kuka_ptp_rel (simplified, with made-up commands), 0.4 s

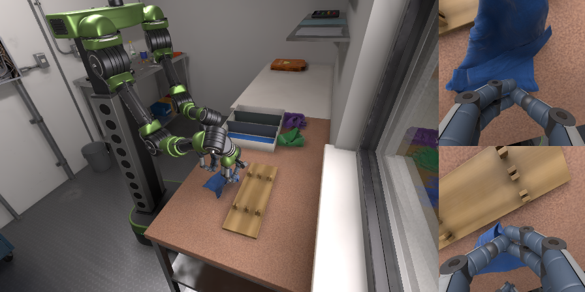R joints 24 26 91 41 -105 114, 599 -375 131, 0 0 -100, -53 -85 0, 0, tips 0 -10 142, 12 -1 145, -12 -2 144. L joints -47 33 72 34 -85 103, 484 -280 90, 19 -8 -98, -54 -84 -4, 0, tips 0 6 145, 12 -3 146, -12 -3 146. Torso joints 611. Base. Camera 747 -1046 768, -22 79 -57, 97 23 -6

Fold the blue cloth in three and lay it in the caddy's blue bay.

R: PTP_REL {A1 0.03, A2 0.04, A3 -0.13, A4 0.01, A5 0.03, A6 -0.06}
L: PTP_REL {A1 -0.35, A2 2.47, A3 -6.04, A4 0.32, A5 1.45, A6 3.26}
L: GRIP(21.7)
L: SET_thumb({thumb_x 0.0, thumb_y 15.8, thumb_z 1.3})
L: SET_index({index_x 0.0, index_y -17.4, index_z 1.5})
L: SET_middle({middle_x 0.0, middle_y -18.1, middle_z 2.5})
